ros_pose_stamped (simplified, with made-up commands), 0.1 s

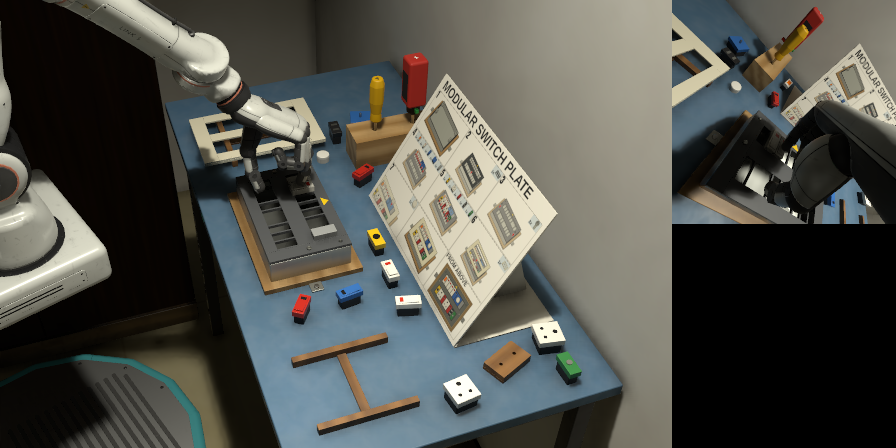R 534 -136 98, -12 -18 -98, 94 -34 -5, 38, tips 21 25 176, 21 106 178, 9 62 105, -14 57 94, -30 55 85. Base. Camera -160 -1231 1155, 45 59 -67, 79 -61 -1
pose: {position: {x: 0.5338, y: -0.1365, z: 0.0981}, orientation: {x: 0.813, y: 0.572, z: -0.100, w: 0.039}}
gripper: {position: 0.0377}
thumb: {thumb_x: 0.0215, thumb_y: 0.0249, thumb_z: 0.1764}
index: {index_x: 0.0209, index_y: 0.1062, index_z: 0.1776}
middle: {middle_x: 0.0090, middle_y: 0.0615, middle_z: 0.1050}
ring: {ring_x: -0.0140, ring_y: 0.0573, ring_z: 0.0937}
little: {little_x: -0.0301, little_y: 0.0550, little_z: 0.0848}
base: {forward: 0.0000, left: 0.0000, turn_left: 0.000}

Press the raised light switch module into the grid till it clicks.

pose: {position: {x: 0.5310, y: -0.1371, z: 0.1055}, orientation: {x: 0.813, y: 0.572, z: -0.106, w: 0.030}}
gripper: {position: 0.0399}
thumb: {thumb_x: 0.0214, thumb_y: 0.0255, thumb_z: 0.1764}
index: {index_x: 0.0218, index_y: 0.1110, index_z: 0.1786}
middle: {middle_x: 0.0090, middle_y: 0.0615, middle_z: 0.1048}
ring: {ring_x: -0.0140, ring_y: 0.0573, ring_z: 0.0930}
little: {little_x: -0.0297, little_y: 0.0550, little_z: 0.0850}
